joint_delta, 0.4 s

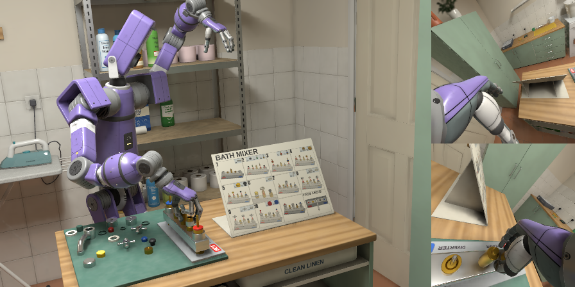R joints 45 37 -19 82 51 -69 -14, 554 -287 103, 0 0 -100, 92 39 0, 30, tips 17 26 124, 23 70 125, 7 71 126, -10 41 66. L joints 16 133 35 95 126 -83 28, 347 279 616, 0 0 -100, -100 0 0, 96, tips 15 12 123, 21 -106 124, 4 -106 125, -13 -107 122. Torso joints 525. Base. Camera 1443 -1408 704, -54 81 -24, 84 54 -7

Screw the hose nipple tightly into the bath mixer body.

R556487493422510498458501t499498501i500500500m499496499r500500500 L502499500501499499500500 B500500500
